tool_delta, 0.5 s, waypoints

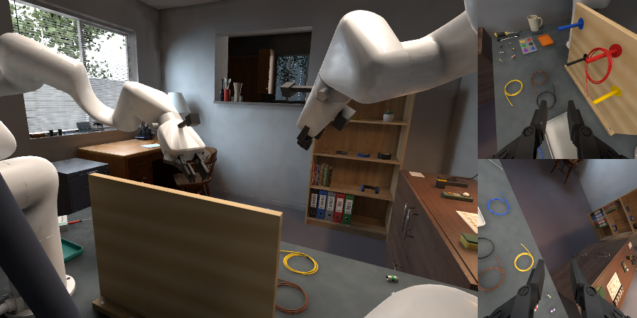R 176 78 611, -3 70 71, 68 -51 53, 38. L -101 174 609, 53 59 -61, -76 0 -65, 30. Camera 1299, 1 23 97, 100 -3 0

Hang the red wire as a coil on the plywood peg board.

R500500500500500500500 L498451436500481500509
